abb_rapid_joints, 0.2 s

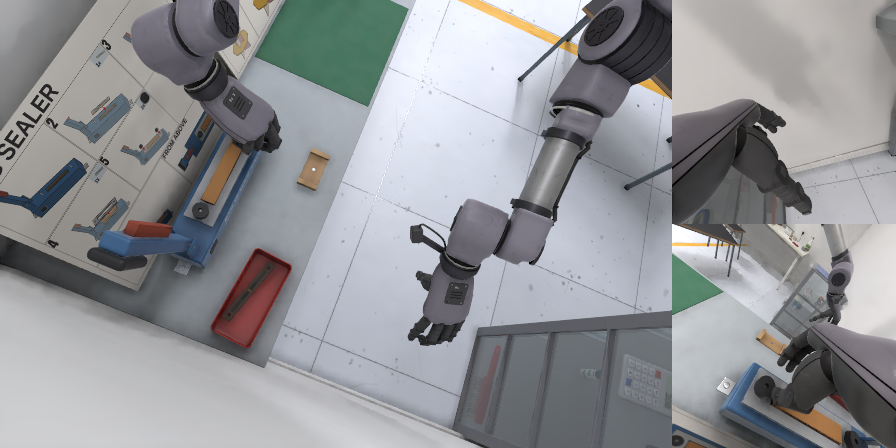R joints -16 41 102 75 -70 -75, 320 -372 87, 0 0 -100, 27 96 0, 31, tips 13 26 123, 23 73 125, 5 73 126, -11 40 66, -27 38 59. L joints 29 -16 35 148 31 -154, 569 -18 -3, 0 0 -100, -100 0 0, 96, tips 15 12 123, 26 -105 124, 5 -106 125, -16 -106 122, -40 -102 103. Torso joints 614. Base. Camera 674 -308 774, -29 14 -95, -10 98 18
T_ROB_R: MoveAbsJ [-15.8,40.9,101.6,75.4,-70.4,-75.2], vmax, fine, tool0;
T_ROB_R: g_MoveTo 31.5;
T_ROB_R: Set_thumb [12.9,26.3,123.4];
T_ROB_R: Set_index [22.8,72.9,125.5];
T_ROB_R: Set_middle [5.0,72.7,125.5];
T_ROB_R: Set_ring [-11.3,40.1,65.8];
T_ROB_R: Set_little [-27.1,37.9,59.2];
T_ROB_L: MoveAbsJ [28.8,-16.1,35.2,147.6,30.8,-153.7], vmax, fine, tool0;
T_ROB_L: g_MoveTo 96.0;
T_ROB_L: Set_thumb [15.0,12.0,123.1];
T_ROB_L: Set_index [25.9,-105.4,124.4];
T_ROB_L: Set_middle [5.0,-106.2,125.3];
T_ROB_L: Set_ring [-16.1,-106.3,121.7];
T_ROB_L: Set_little [-39.7,-102.0,103.2];
Set_torso [613.8];
Set_base [0.0,0.0,0.0];

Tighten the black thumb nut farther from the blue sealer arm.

T_ROB_R: MoveAbsJ [-19.4,44.5,102.5,78.8,-67.1,-76.2], vmax, fine, tool0;
T_ROB_R: g_MoveTo 23.7;
T_ROB_R: Set_thumb [15.9,27.6,123.4];
T_ROB_R: Set_index [22.9,70.2,125.0];
T_ROB_R: Set_middle [5.0,69.9,124.5];
T_ROB_R: Set_ring [-11.4,40.1,64.8];
T_ROB_R: Set_little [-27.3,37.9,58.6];
T_ROB_L: MoveAbsJ [28.5,-16.1,35.7,147.8,31.0,-154.1], vmax, fine, tool0;
Set_base [-0.1,0.0,0.0];
